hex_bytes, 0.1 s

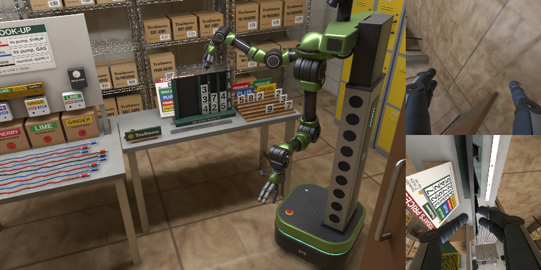R -25 662 2051, -40 90 -18, 33 -4 -94, 17, tips 0 -18 145, 12 17 147, -12 16 147. L 252 1068 1220, -38 81 -45, 52 59 62, 126, tips 0 75 145, 12 -74 147, -12 -74 147. Base. Camera 1760, -3 49 87, 100 6 0

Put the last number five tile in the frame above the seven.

92274B7D17FB7F8816DC6800800800800800800800800800800800800800800800000800800800800800800800800800800800800
